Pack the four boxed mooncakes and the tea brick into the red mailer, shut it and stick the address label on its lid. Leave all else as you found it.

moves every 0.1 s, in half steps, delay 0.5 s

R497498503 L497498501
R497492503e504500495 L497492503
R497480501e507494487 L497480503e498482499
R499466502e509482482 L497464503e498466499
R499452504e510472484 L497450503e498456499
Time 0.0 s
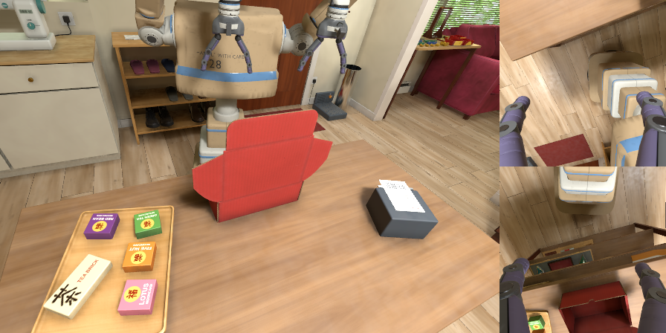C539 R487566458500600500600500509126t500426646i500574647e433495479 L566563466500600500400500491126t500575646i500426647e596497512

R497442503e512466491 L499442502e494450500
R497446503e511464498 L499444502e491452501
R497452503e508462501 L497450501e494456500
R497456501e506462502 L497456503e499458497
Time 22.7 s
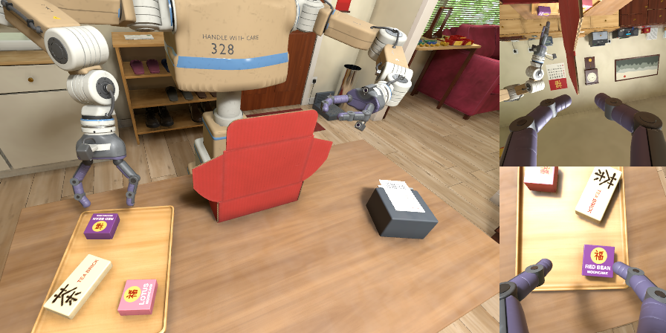C539 R428606347504591458400501492074t500454646i500545647e383522403 L552560381418505443556494418027t500523646i500478646e618543479

hold
hold
R503496503
R505496504
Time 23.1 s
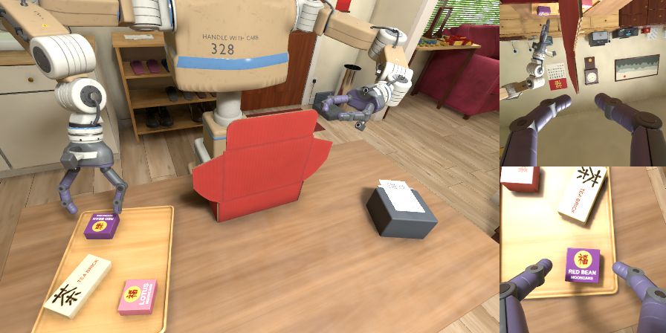C539 R423609345503591458400500493074t500454646i500545647e381524404 L552560381418505443556494418027t500523646i500478646e618543479

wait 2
R501496503
hold
R499502502t500505500i500495500
R499518504500502500500
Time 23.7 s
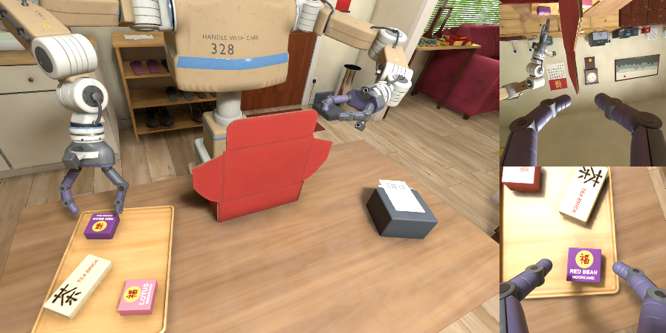C539 R424609345503591458400500493074t500454646i500545647e381524404 L552560381418505443556494418027t500523646i500478646e618544479

R497534503t500505500i500495500
R495550502t500505500i500495500
R497552503t500505500i500495500
R499540504t500505500i500495500
R499524502t500505500i500495500
R499508502498500499500t500505500i500495500
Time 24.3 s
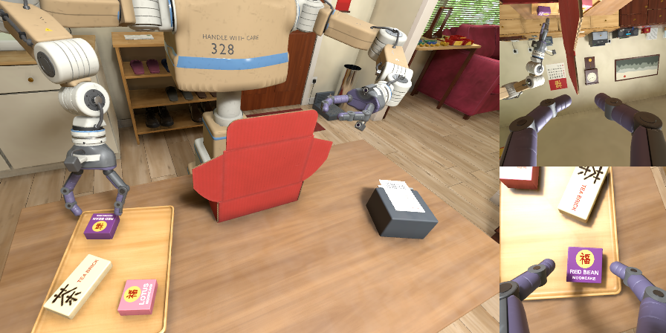C539 R424611345503591458400500493067t500458646i500542647e382525404 L552560381418505443556494418027t500523646i500478646e618543479

Rt500501500i500498500
Rt500506499i500490498
Rt500511497i500482496
Rt500514497i500479495
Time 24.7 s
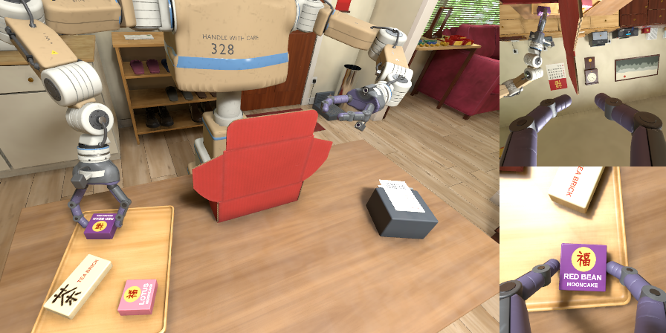C539 R423622345502591458400500494055t500464646i500536647e383529402 L552560381418505443556494418027t500523646i500478646e618543479

R503486503t500515497i500479495
R504464506
R516440510500498500500
R535418516500496500500
R560418528500490500500
R588436539500482500500
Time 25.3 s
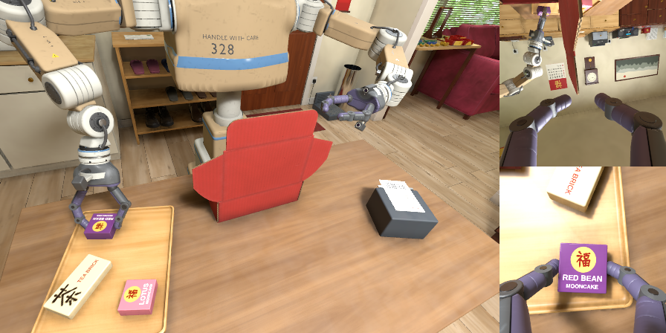C539 R423623345503591458400500494050t500467646i500533646e383530402 L552560381418505443556494418027t500523646i500478646e618544479

R605458545502478501500
R614468549502478501500
R615476547500480500500e589470463
R619482546500482500500
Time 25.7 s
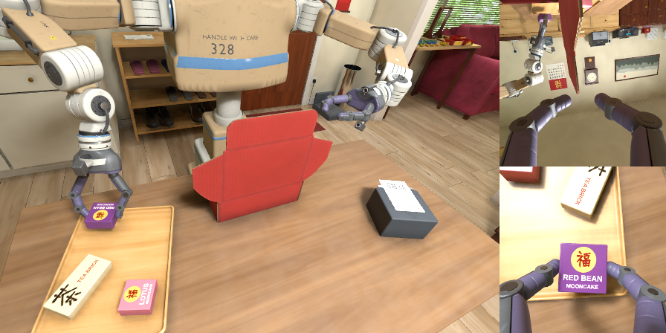C539 R427612347504591458400500492049t500467646i500533646e382526403 L552560381418505443556494418027t500523646i500478646e618544479

R620488544500486500500
R619494542500492500500
R621498541500494500500
R620500540500494500500
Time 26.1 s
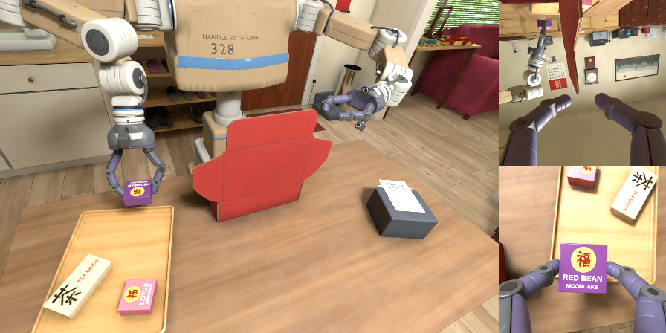C539 R448602355510591459402500478049t500467646i500533646e393520397 L552560381418505443556494418027t500523646i500478646e618544479

R620500540501494498500
R620500540501494498500e619502518
R616500539501494498500
R612498537498494499500
